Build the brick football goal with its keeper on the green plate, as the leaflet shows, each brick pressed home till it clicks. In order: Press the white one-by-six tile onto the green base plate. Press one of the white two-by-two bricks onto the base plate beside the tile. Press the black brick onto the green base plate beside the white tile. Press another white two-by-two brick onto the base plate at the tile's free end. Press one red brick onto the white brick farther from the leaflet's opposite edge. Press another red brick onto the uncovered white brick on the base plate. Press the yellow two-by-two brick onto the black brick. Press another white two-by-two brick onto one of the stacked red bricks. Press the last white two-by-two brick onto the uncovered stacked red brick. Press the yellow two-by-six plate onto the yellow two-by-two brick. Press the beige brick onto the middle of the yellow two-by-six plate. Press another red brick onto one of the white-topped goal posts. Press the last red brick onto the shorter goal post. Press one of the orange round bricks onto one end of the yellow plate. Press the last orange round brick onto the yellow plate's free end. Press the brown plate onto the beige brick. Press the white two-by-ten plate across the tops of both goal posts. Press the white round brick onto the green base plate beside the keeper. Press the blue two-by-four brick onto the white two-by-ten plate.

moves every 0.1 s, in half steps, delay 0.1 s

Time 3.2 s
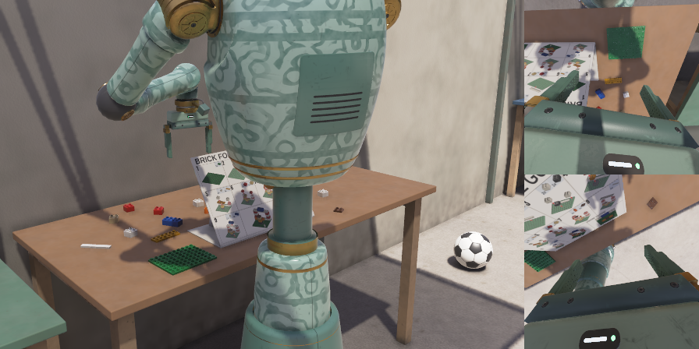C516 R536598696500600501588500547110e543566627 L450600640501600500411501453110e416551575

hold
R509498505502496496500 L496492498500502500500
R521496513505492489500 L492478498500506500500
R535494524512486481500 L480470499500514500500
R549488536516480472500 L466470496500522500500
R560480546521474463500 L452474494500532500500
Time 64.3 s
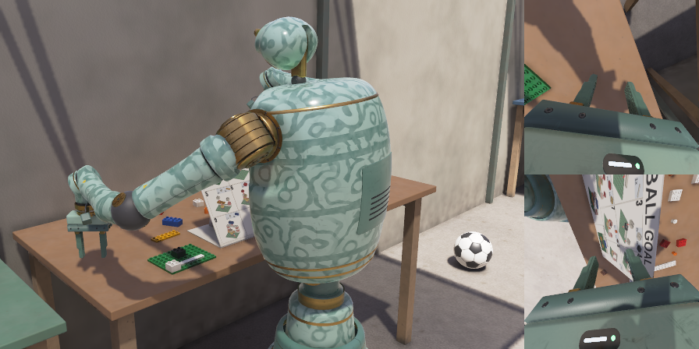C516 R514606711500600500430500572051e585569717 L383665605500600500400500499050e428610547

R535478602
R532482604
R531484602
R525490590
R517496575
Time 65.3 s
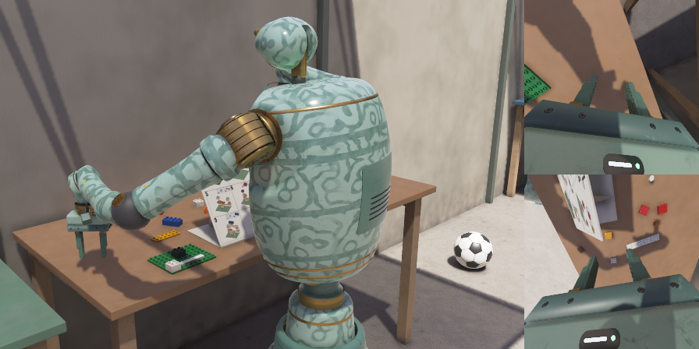C516 R525602748500600500430500572051e586569716 L383665605500600500400500499050e428610547

hold
B501500498
B503500490
B506500480
B509500469
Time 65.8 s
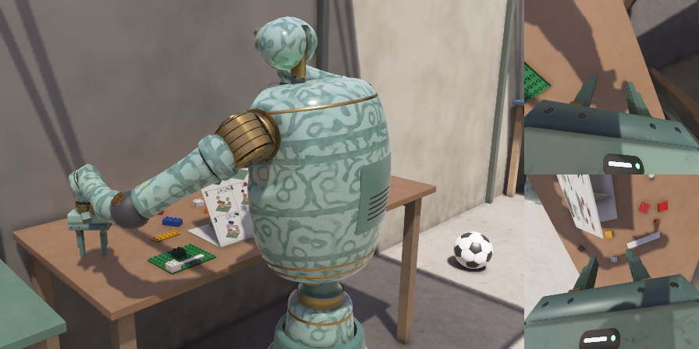C516 R528602749500600500432500573051e587569716 L383665608500600500400500501050e427610549

B512500460
B514499451
B517499443
B519499436
B520499430
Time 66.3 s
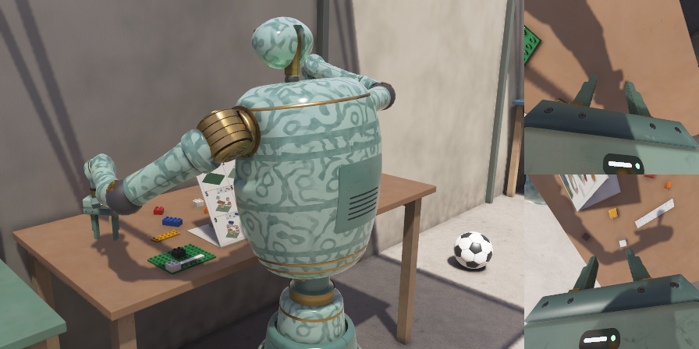C516 R552602754500600500446500584051e603569711 L384665641500600500402500519050e417610572

B521499426
B523499424
B523499422
B523498422
B523498424
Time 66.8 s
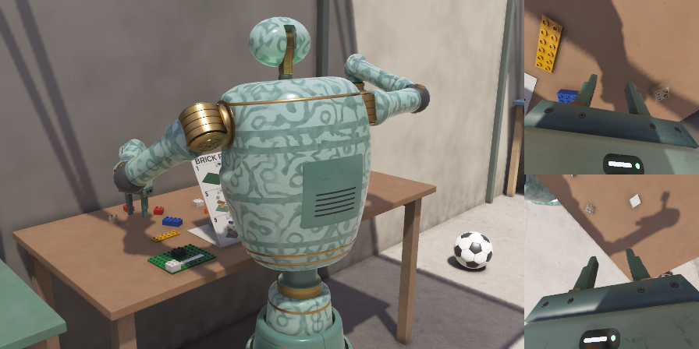C516 R596602751500600500475500597051e632569692 L401665697500600500413500549050e411610625

B522499427
B520499431
B518499437
B516499444
B514500452
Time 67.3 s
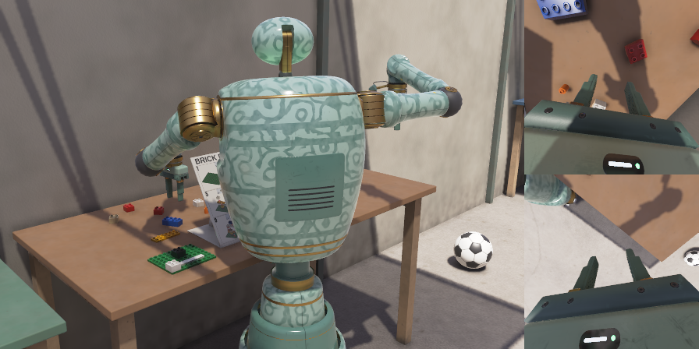C516 R628602738500600500501500600051e649569672 L426665736500600500428500569050e417610664

B512500461
B509500471
B505500481
B502500491
hold
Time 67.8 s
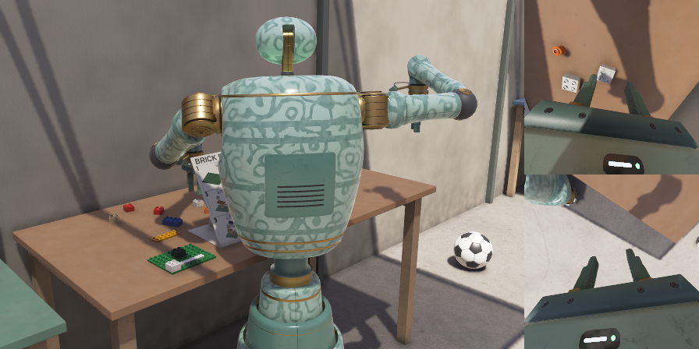C516 R640602731500600500511500599051e654569664 L439665749500600500435500576050e423610678

hold
hold
hold
hold
L507522493500512500500
L513544487500522500500
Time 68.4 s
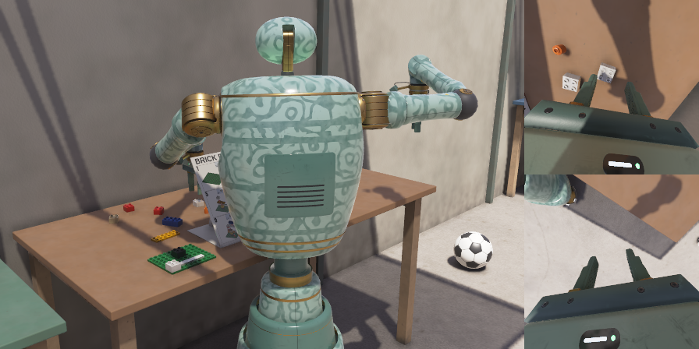C516 R640602731500600500511500599051e654569664 L438665749500600500436500577050e423611677

L511544489500516500500
L502532496
L500522498
L500512498
hold
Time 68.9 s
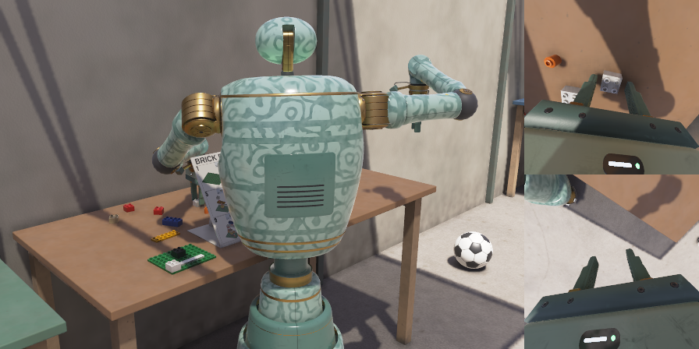C516 R640602731500600500511500599051e654569664 L440675747500600500444500583050e425614676

hold
L500500500500500500471
hold
hold
hold
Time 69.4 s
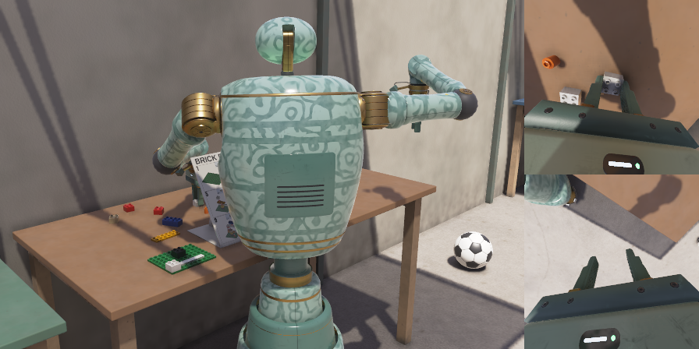C516 R640602731500600500511500599051e654569664 L440675747500600500444500583030e425614676

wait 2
L498486500
L498472500
L500460498
L500454498
L500460500
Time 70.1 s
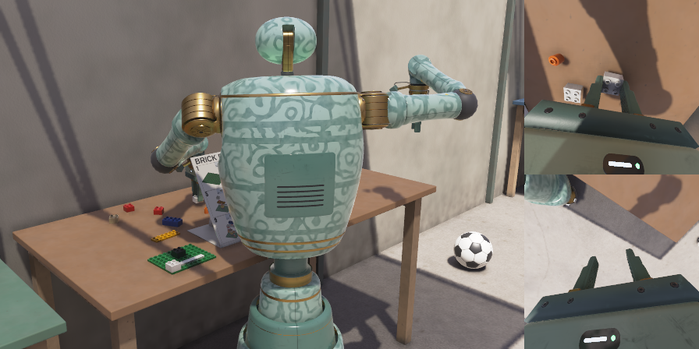C516 R640602731500600500511500599051e654569664 L440669747500600500444500583030e422612676

L500474500
L500488500
hold
hold
hold
B499499504
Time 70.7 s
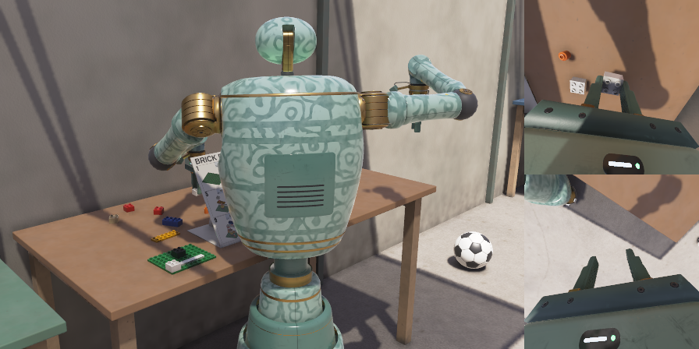C516 R640602731500600500511500599051e654569664 L440664747500600500444500583030e422611677

B498497511
L500498498 B497494519
B495492527
B494490534
B493488541
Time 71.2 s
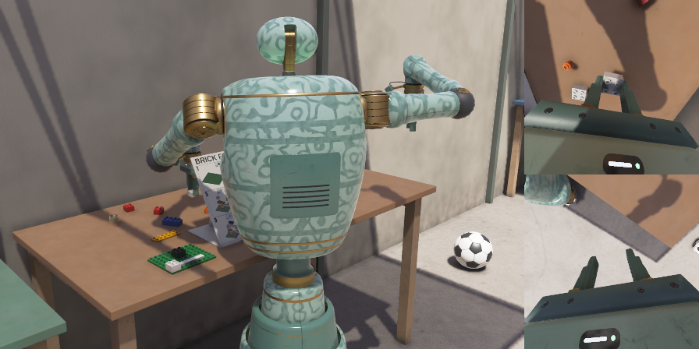C516 R636602737500600500505500600051e653569670 L435664741500600500439500579030e421611670

B491486548
B490484555
B490482560
B489480565
B488479570
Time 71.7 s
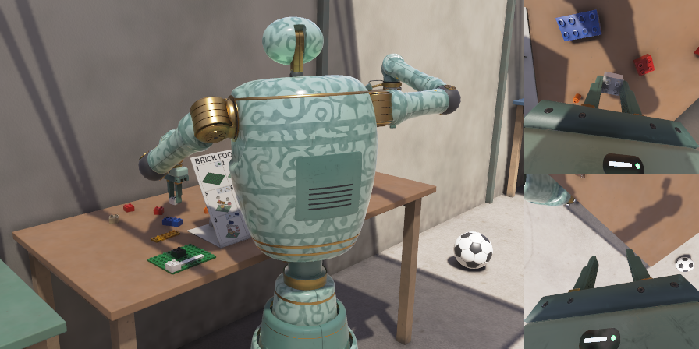C516 R616602754500600500483500599051e647569696 L420664715500600500424500564030e421611640

B487478574
B487477576
B487477579
B487476581
B486476582
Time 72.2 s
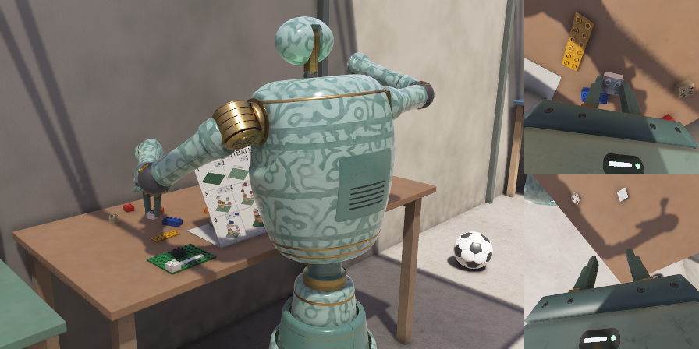C516 R585602771500600500456500590051e631569724 L408664677500600500408500540030e432611604

B486476581
B487476580
B487476579
B487477577
B487478574
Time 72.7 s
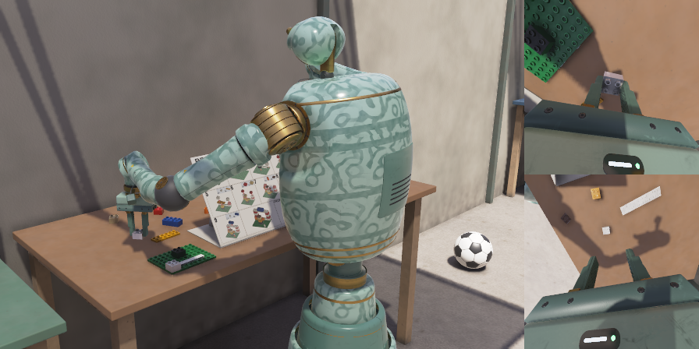C516 R551602777500600500432500574051e611569743 L408664638500600500401500512030e448611578

B488479571
B489480566
B490482561
B490483555
B491485549
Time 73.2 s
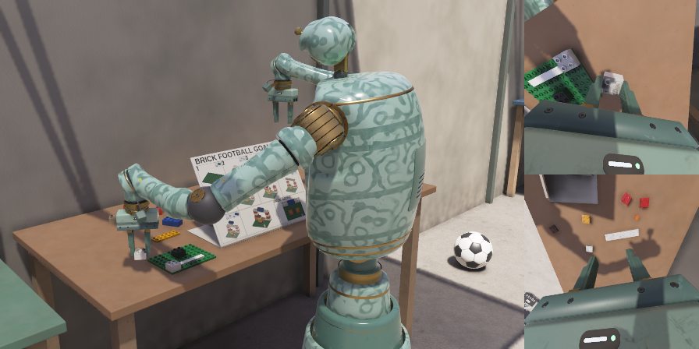C516 R517602774500600500414500552051e582569759 L419664600500600500401500484030e477611552

B493488543
B494490536
B495492528
B496494520
B497496512
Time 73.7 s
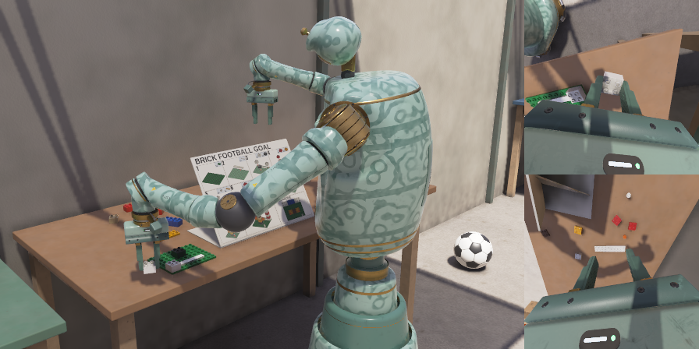C516 R500602769500600500408500539051e568569763 L428664583500600500405500470030e490611544

B499498505
hold
hold
hold
hold
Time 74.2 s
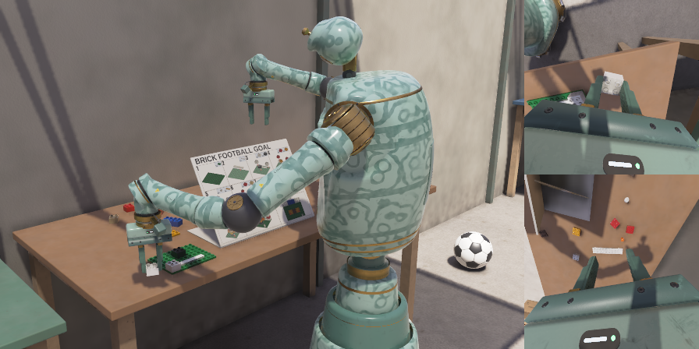C516 R499602769500600500407500538051e568569764 L429664581500600500405500469030e491611544

L508498509500506500500
L514498520500514500500
L522496531500522500500
L530494539500528500500
L538494550500536500500
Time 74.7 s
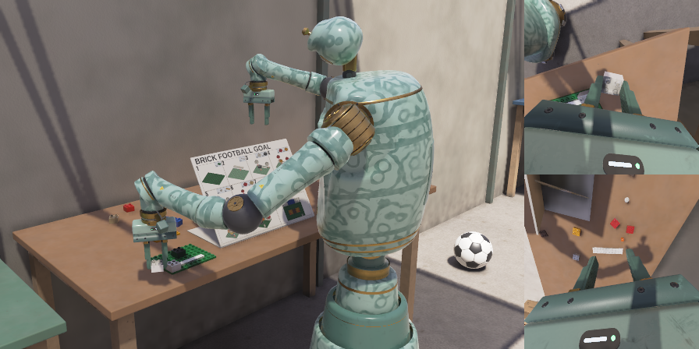C516 R499602769500600500407500538051e568569764 L432664586500600500402500481030e492611544

L541494557500540498500
L543494559500542498500
L543496559500542500500
L543498559502542500500
L541496559502542498500
